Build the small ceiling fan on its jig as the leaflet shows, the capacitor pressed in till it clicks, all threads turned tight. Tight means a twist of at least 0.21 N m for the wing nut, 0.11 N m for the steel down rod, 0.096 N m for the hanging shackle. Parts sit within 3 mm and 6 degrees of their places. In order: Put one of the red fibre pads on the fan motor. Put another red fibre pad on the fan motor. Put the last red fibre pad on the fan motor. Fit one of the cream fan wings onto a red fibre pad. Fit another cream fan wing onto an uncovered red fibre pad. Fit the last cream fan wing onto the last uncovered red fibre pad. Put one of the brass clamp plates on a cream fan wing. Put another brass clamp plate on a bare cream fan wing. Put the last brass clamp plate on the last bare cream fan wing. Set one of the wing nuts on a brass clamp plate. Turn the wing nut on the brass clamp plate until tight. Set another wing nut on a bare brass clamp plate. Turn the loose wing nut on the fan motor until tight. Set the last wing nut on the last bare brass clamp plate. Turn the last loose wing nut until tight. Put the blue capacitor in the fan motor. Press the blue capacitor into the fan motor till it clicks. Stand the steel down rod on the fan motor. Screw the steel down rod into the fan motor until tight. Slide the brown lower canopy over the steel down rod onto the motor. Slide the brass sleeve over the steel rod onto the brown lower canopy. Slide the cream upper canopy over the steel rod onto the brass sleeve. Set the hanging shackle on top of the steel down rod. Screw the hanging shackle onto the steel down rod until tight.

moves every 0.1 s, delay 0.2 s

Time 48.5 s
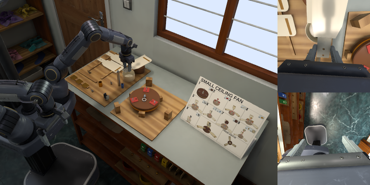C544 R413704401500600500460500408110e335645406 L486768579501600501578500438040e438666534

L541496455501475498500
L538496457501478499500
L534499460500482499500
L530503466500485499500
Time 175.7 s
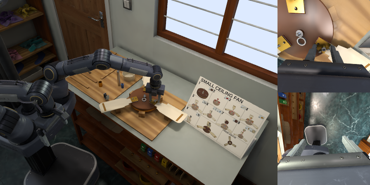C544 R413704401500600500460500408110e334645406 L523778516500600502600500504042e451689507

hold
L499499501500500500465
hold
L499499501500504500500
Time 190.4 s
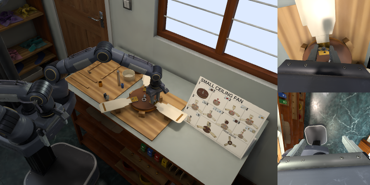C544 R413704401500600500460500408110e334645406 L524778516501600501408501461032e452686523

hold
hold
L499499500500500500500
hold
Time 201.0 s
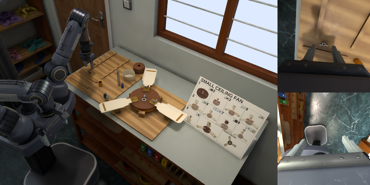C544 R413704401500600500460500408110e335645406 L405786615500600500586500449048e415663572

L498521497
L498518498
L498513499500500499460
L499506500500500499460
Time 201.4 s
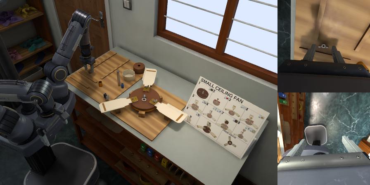C544 R413704401500600500460500408110e335645406 L404795613499600500587500450048e417668577

L499503500500500500460
hold
L499499499501500500462
hold
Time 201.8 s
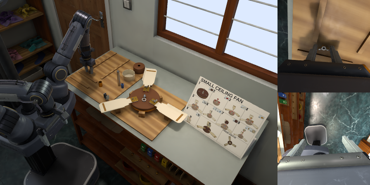C544 R413704401500600500460500408110e335645406 L404797614500600500587500450032e417669578

hold
hold
hold
L500492500
L501485499
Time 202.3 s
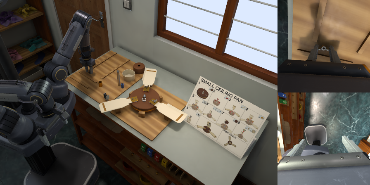C544 R413704401500600500460500408110e335645406 L404797613500600501587500450032e417669578

L506477492
L514474483500498500500
L525475471500494500500
L534480462499490500500
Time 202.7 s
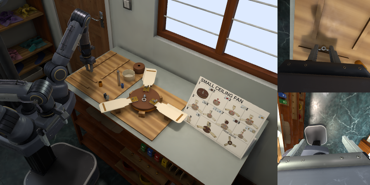C544 R413704401500600500460500408110e335645406 L409787609500600501588501452032e416662570

L539486457499486500500
L541490456500483500500
L541492456500481500500e513492461
L542492454500479500500
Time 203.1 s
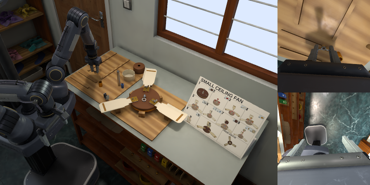C544 R413704401500600500460500408110e335645406 L423782594500600500595501468032e417655556

L542492454500478500500
L542492455500477499500
L542492455500476499500
L541492455500475499500
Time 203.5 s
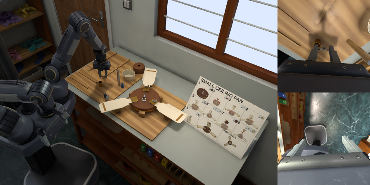C544 R413704401500600500460500408110e335645406 L443778573499600501600501503032e423654537

L541492455500475500500
L541492456499476500500
L541492455499477499500
L540492456500479499500
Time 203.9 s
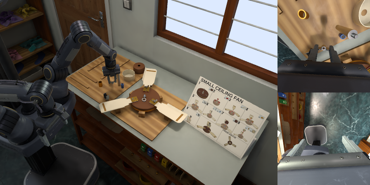C544 R413704401500600500460500408110e335645406 L460775554499600500593501537032e428658515

L540492456500480500500
L539493458500481500500e505521461
L536494461499484499500e504520468
L532495466499488499500
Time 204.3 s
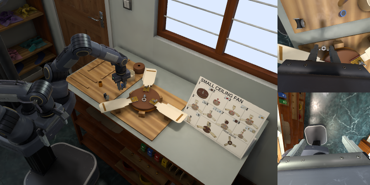C544 R413704401500600500460500408110e335645406 L475772537499600500580501559032e429665497

L526496472500491499500
L519498479500494500500
L513500486
L508503492
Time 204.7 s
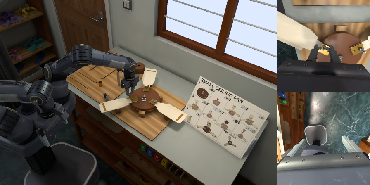C544 R413704401500600500460500408110e334645406 L488771524499600500571501570032e431671489

L503502497500499499500
hold
hold
hold
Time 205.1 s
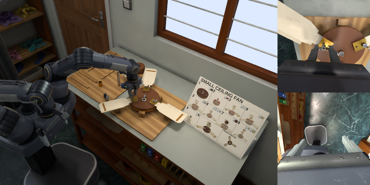C544 R413704401500600500460500408110e334645406 L489772523500600500570500571032e431673488

hold
hold
L499500501
L499500502
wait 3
L499500500
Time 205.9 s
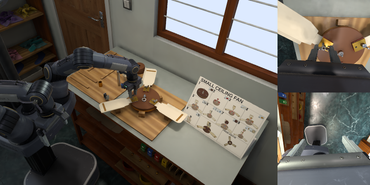C544 R413704401500600500460500408110e334645406 L489772523500600500570500571032e432673489

L498502499
L498505499499500500500
L498505499
L499505500
L499505501
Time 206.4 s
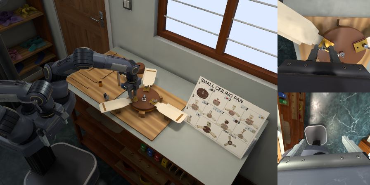C544 R413704401500600500460500408110e334645406 L489774523500600499570501571032e432673489

L499505501
L499506501
L499505500
hold
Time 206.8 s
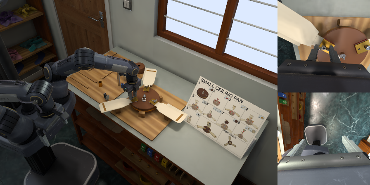C544 R413704401500600500460500408110e334645406 L489777523500600499570501571032e433674489

hold
L499501500500525499500
L499501500500549499500
L499501500500561499500e501488520
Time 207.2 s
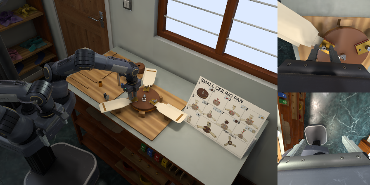C544 R413704401500600500460500408110e334645406 L489777523500600499578500563032e433674490

L499501500500561499500
L499501500500562499500
L499501500499561499500
L499501500499561499500
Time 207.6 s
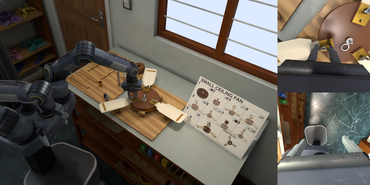C544 R413704401500600500460500408110e335645406 L489777523500600500598500481032e433668499

L499501500499562499500
L498501500500561499500e501493522
L498501500499561499500
L498501500499561500500
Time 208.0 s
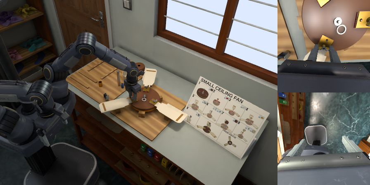C544 R413704401500600500460500408110e335645406 L489777523500600500538500408032e433664509

L498501500499561500500
L498501500500561500500
L498501500500562500500
L498501501500561500500e502500520
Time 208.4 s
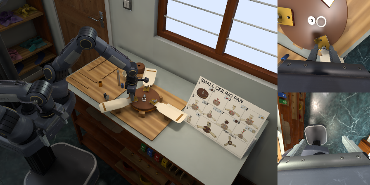C544 R413704401500600500460500408110e334645406 L489777522500600499454500411032e434662519

L498501501500557500510
L498501501500538500500
L499501501500518500500
hold
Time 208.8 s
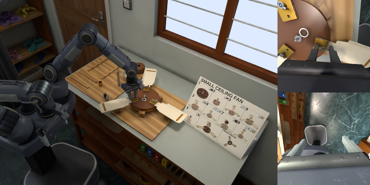C544 R413704401500600500460500408110e334645406 L489777522500600499409500458032e434662527

hold
hold
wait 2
L499499500500475500500
L499499500500450500500
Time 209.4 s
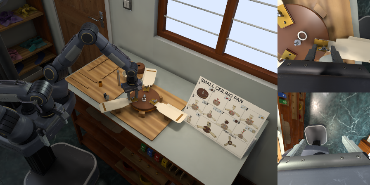C544 R413704401500600500460500408110e334645406 L489777523500600499408500460042e434662527

L499499500500438500500
L499499500500438500500e499502475
L498500500500438500500
L499499500500439500500
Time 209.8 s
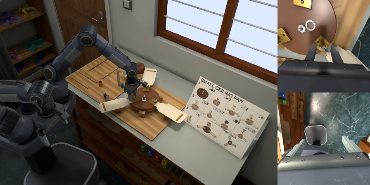C544 R413704401500600500460500408110e334645406 L489777523500600499465499406042e434662519

L499499501500438500500
L499499501500438500500
L499500500499438501500e500509473
L499500500499438501500
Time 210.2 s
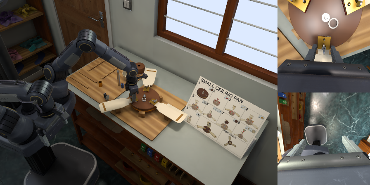C544 R413704401500600500460500408110e334645406 L489777523500600499560499420042e433664509

L499499500500439500500
L499499500500438500500
L499499500500438501500
L499500501500442501460
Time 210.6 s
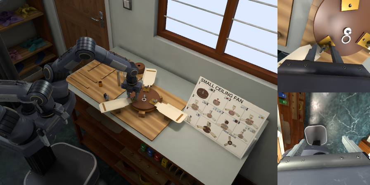C544 R413704401500600500460500408110e334645406 L489777522500600499600500497042e433668499

L499500501500463500460
L499500500500485500460
hold
L499499501500500500462
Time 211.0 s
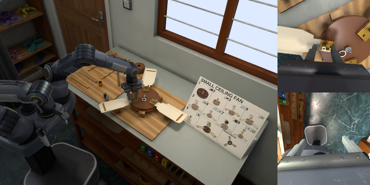C544 R413704401500600500460500408110e334645406 L489777522500600499592500540033e433672493

hold
L499499501500504500500
L499499501500525500500e501497506
L499499501500548500500
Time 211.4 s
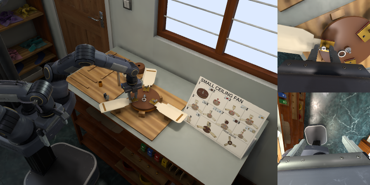C544 R413704401500600500460500408110e334645406 L489777522500600499592500539032e433671493

L499499501500559499500
L499499501500562499500
L499499501500563499500
L499499501500562499500e501491523
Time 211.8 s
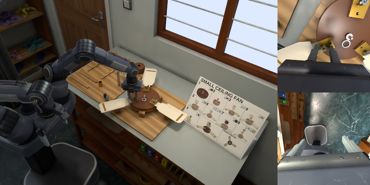C544 R413704401500600500460500408110e334645406 L489777523500600499589500454032e433667501

L499499500499562499500
L499499500499562499500
L499499500499561499500
L499499500499562499500
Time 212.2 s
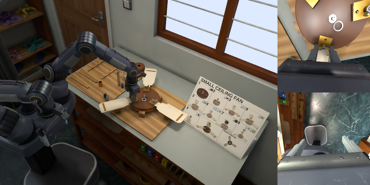C544 R413704401500600500460500408110e334645406 L489777523500600500531500405032e434664511

L499499500499561500500
L499499500499562500500e501499521
L499499500499561500500
L499499500500559499510
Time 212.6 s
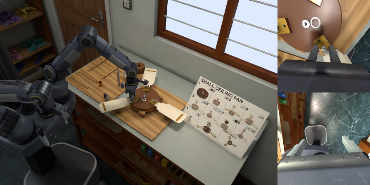C544 R413704401500600500460500408110e334645406 L489777523500600499436500424032e434662521

L499499500500537499500
L499499500499516500500
L499499500500504500500
hold
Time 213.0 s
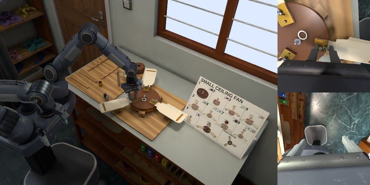C544 R413704401500600500460500408110e334645406 L489777523500600499409500459032e434662527

hold
hold
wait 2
L499499500499475500500
L499499500499450501500
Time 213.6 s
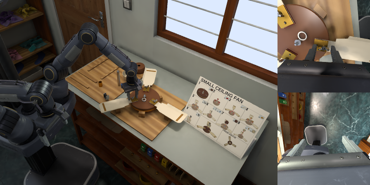C544 R413704401500600500460500408110e334645406 L489777523500600499408500460042e434662527

L499500500500439501500
L499500500500438501500
L499499501500438500500e499503473
L499499501500438500500
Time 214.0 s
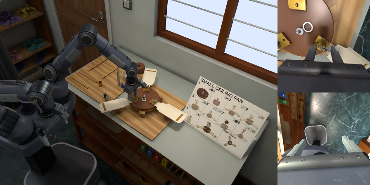C544 R413704401500600500460500408110e334645406 L489777523500600499454499411042e434662520

L499499500500437501500
L499499500500438501500
L499499500500438500500
L499499500500437500500
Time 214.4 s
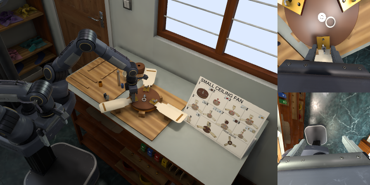C544 R413704401500600500460500408110e334645406 L489777523500600499540499408042e434664509

L499499501500437501500
L499500501500439501500e501514472
L499500500500438501500
L499499500500442500460
